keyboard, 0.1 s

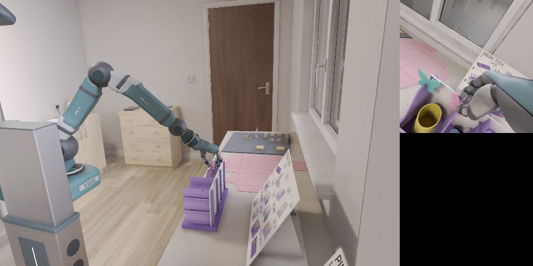R 31 474 1136, 12 97 21, 98 -8 -19, 15, tips 15 32 124, 21 62 125, 4 62 125. Base. Camera 669, -1 28 96, 100 5 0

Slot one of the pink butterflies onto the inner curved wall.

> f1 x1
